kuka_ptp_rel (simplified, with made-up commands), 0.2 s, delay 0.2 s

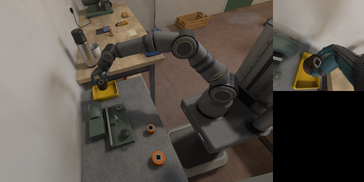R joints 40 39 14 66 -8 39 -2, 586 -291 156, 0 1 -100, 90 -43 -1, 49, tips 13 7 104, 18 69 105, 3 69 105. Torso joints 509. Base. Camera 474 278 672, -9 -64 -76, -96 27 -11

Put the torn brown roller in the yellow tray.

PTP_REL {A1 -0.14, A2 2.08, A3 -0.81, A4 0.73, A5 -0.21, A6 -3.01, A7 0.49}
GRIP(34.8)
